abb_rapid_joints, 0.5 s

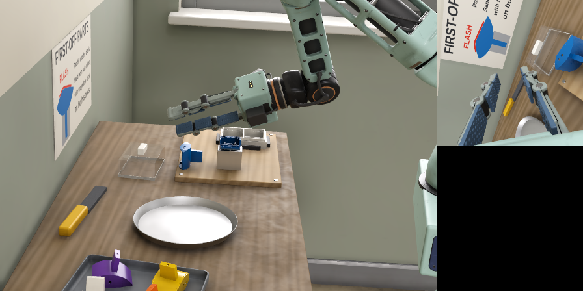R joints 1 52 -48 129 132 89 -90, 551 -206 956, 92 16 -34, -19 -58 -79, 42. Torso joints 346. Base. Camera 215 1124 1427, 18 -92 -36, -98 -21 5
MoveAbsJ [1.3,51.9,-48.3,128.6,131.5,89.5,-89.8], vmax, fine, tool0;
g_MoveTo 41.8;
Set_torso [345.9];
Set_base [0.0,0.0,0.0];

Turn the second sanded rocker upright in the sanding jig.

MoveAbsJ [21.2,56.8,-49.2,127.5,116.3,101.5,-143.7], vmax, fine, tool0;
g_MoveTo 84.5;
Set_base [-0.2,-0.2,0.0];
